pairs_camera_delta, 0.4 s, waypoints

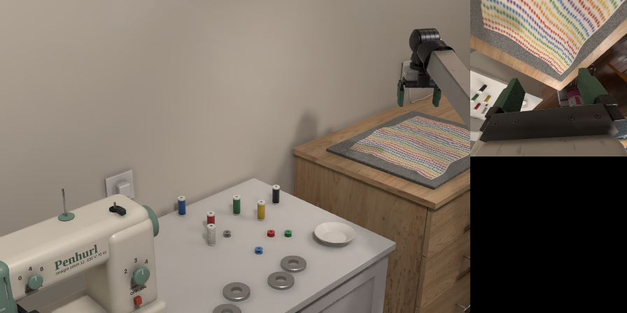R 550 -166 1929, 1 91 41, 100 1 -4, 94. Camera 899, -1 -91 -41

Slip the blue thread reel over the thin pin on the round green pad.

position x=-16 y=+5 z=-4 grip=-5
